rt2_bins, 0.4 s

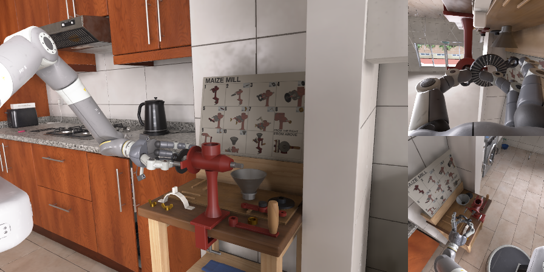R 614 34 147, 24 -96 -16, 97 24 0, 15, tips 0 -21 159, 30 99 174, 0 17 162, -30 94 176. Base. Camera 10 -628 389, 73 66 -18, 66 -75 -4

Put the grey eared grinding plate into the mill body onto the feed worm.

0 109 121 133 115 72 126 254 128 128 128 128 128 128 128 128 128 128 128 128 128 128 128
